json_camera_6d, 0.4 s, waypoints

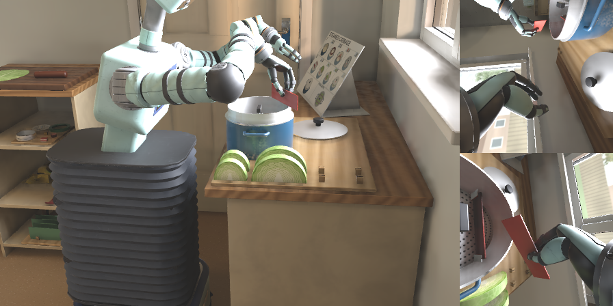R 155 -174 1424, 19 98 3, 90 -18 39, 0, tips 13 34 104, 17 45 105, 4 45 105. L 228 -324 1713, 78 61 13, -7 -12 99, 20, tips 13 -23 104, 17 -56 106, 3 -56 106. Base. Camera 589, -3 -93 -37
{"right": {"position": [0.155, -0.174, 1.424], "rotation": [-0.385, 0.047, 0.922, 0.904, -0.182, 0.387], "gripper": 0.000, "thumb": [0.013, 0.034, 0.104], "index": [0.017, 0.045, 0.105], "middle": [0.004, 0.045, 0.105]}, "left": {"position": [0.228, -0.324, 1.713], "rotation": [-0.623, 0.780, 0.054, -0.067, -0.122, 0.990], "gripper": 0.020, "thumb": [0.013, -0.023, 0.104], "index": [0.017, -0.056, 0.106], "middle": [0.003, -0.056, 0.106]}, "base": [0.000, 0.000, 0.000]}

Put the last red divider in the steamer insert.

{"right": {"position": [0.078, -0.189, 1.492], "rotation": [0.008, -0.003, 1.000, 1.000, -0.028, -0.008], "gripper": 0.000, "thumb": [0.014, 0.045, 0.100], "index": [0.017, 0.039, 0.103], "middle": [0.004, 0.042, 0.103]}, "left": {"position": [0.228, -0.324, 1.714], "rotation": [-0.623, 0.780, 0.055, -0.066, -0.123, 0.990], "gripper": 0.020, "thumb": [0.013, -0.022, 0.104], "index": [0.017, -0.056, 0.106], "middle": [0.003, -0.056, 0.106]}, "base": [0.000, 0.000, 0.000]}
